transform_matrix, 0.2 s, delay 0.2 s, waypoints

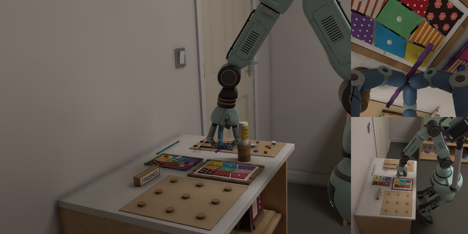R 387 20 862, 16 -3 -99, 98 -13 17, 4, tips 0 -13 133, 7 5 133, -7 5 133. Base. Camera 50 1199 1253, 38 -90 -22, -93 -37 -7
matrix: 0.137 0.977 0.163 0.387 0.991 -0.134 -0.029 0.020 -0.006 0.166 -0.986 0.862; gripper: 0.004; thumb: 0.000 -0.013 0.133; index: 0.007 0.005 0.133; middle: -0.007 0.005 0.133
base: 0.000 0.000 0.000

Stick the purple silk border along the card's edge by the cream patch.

matrix: 0.126 0.983 0.131 0.342 0.992 -0.124 -0.020 0.063 -0.003 0.133 -0.991 0.860; gripper: 0.000; thumb: 0.000 -0.011 0.132; index: 0.006 0.004 0.132; middle: -0.005 0.003 0.132
base: -0.001 0.000 0.000
